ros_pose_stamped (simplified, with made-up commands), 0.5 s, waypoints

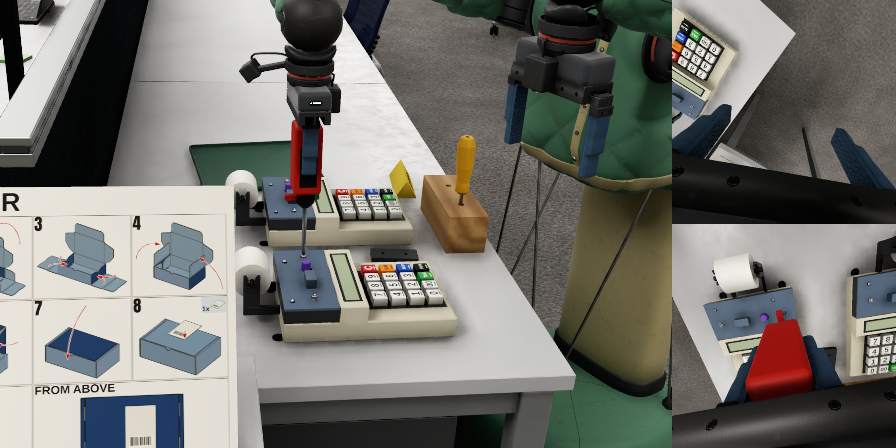R 813 90 222, 0 0 -100, -37 -93 0, 42. L 716 466 353, 0 0 -100, 0 100 0, 110. Base. Camera 1479 1145 711, -51 -74 -43, -84 55 5
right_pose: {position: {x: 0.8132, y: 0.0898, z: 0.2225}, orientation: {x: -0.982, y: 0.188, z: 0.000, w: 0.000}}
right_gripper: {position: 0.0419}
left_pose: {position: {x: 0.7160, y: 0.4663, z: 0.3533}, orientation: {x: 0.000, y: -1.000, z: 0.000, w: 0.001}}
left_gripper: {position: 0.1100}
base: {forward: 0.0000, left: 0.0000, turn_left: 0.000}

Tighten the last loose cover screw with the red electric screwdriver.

right_pose: {position: {x: 0.8128, y: 0.0895, z: 0.2289}, orientation: {x: -0.985, y: 0.172, z: -0.003, w: 0.001}}
right_gripper: {position: 0.0317}
left_pose: {position: {x: 0.7158, y: 0.4665, z: 0.3533}, orientation: {x: 0.000, y: -1.000, z: -0.001, w: 0.000}}
base: {forward: 0.0003, left: 0.0000, turn_left: 0.000}
